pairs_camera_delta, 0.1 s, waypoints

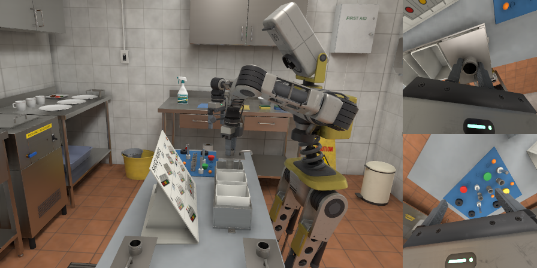R 79 -52 1494, -3 96 29, -55 23 -81, 110. L 127 75 1246, -2 96 29, 55 -23 80, 33. Base. Camera 607, 2 -96 -29

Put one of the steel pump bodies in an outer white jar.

R: position x=+0 y=+0 z=+0 | L: position x=-1 y=+21 z=+6 rotation rx=+0.0 ry=-0.5 rz=-0.2 grip=-10 | base forward=+1 left=+0 turn_left=+0.0
